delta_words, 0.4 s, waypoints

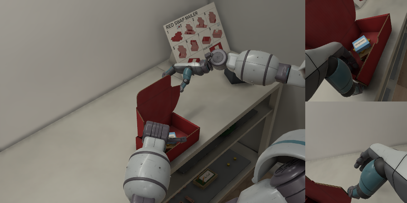R 77 1011 1442, -56 58 -59, -73 0 69, 62, tips 22 17 153, 30 99 155, 6 100 155. L 17 1130 1129, 1 100 -2, 14 -2 -99, 49, tips 21 -23 153, 30 -92 155, 6 -93 155. Base. Camera 1154, 0 60 80, 100 0 0

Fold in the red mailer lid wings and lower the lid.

R right 4 down 3 near 13 tipaway 0 close 9t500505500i500494500m500495500 L left 1 down 8 near 2 tipnear 1 open 2t501500501i500497501m499500499 B500500500
